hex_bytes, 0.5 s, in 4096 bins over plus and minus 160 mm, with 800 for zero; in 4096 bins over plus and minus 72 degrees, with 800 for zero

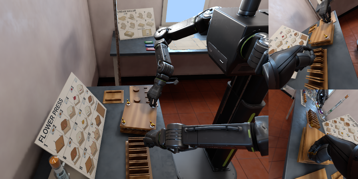R 110 665 724, -6 100 3, -55 -1 -83, 4, tips 9 30 104, 19 44 105, 5 49 105, -8 37 47, -18 35 43. L 79 613 417, 0 100 0, 60 0 -80, 0, tips 28 -66 79, 24 -93 101, 4 -33 54, -8 -32 50, -18 -31 46. Base. Camera 736, 0 61 79, 100 0 0

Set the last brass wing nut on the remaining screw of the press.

8038067FF8137F997FFFF80C8077FD8008008008037F28078008008008008008007FD803802800800800FFF800800800800800800800800800800800800800800800800800800
